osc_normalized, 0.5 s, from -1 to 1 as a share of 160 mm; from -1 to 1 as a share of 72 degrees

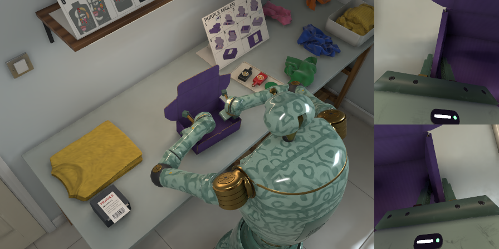R 530 -128 24, 41 -25 -88, 1 -96 28, 29. L 523 131 28, 41 20 -89, 1 -98 -21, 22. Base. Camera -279 664 1422, 50 -34 -80, -56 -83 0

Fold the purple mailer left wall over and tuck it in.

[0.000, 0.000, 0.000, 0.000, 0.000, 0.000, 0.51, -0.002, 0.004, -0.005, 0.045, -0.001, 0.000, 0.62, 0.000, 0.000, 0.000]
